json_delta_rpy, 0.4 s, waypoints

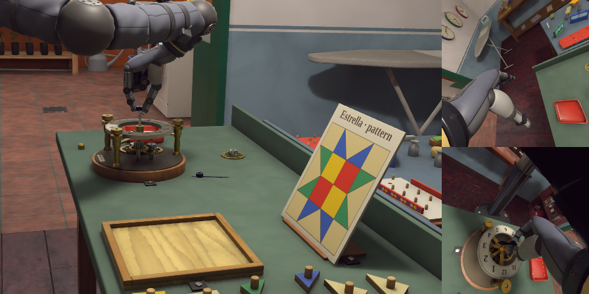R 461 -307 938, -5 4 -100, -79 60 7, 1, tips 16 35 124, 17 58 125, 7 45 63, -10 42 56, -22 42 51. L 630 -25 1109, 0 0 -100, -100 0 0, 96, tips 15 12 123, 21 -106 124, 4 -106 125, -13 -107 122, -28 -104 102. Base. Camera -136 -1465 1230, 55 79 -28, 83 -56 5

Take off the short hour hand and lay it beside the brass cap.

{"right": {"position": {"x": 0.2, "y": 14.6, "z": 4.4}, "rotation": {"roll": 0.0, "pitch": 0.0, "yaw": -2.5}, "grip": 0.00, "thumb": {"thumb_x": 4.0, "thumb_y": 30.2, "thumb_z": -13.3}, "index": {"index_x": 4.4, "index_y": -27.9, "index_z": -13.8}, "middle": {"middle_x": 0.0, "middle_y": -0.5, "middle_z": 0.6}, "ring": {"ring_x": 0.3, "ring_y": -0.1, "ring_z": 0.0}, "little": {"little_x": 0.4, "little_y": 0.0, "little_z": 0.0}}, "left": {"position": {"x": -0.1, "y": 0.1, "z": 0.1}}}
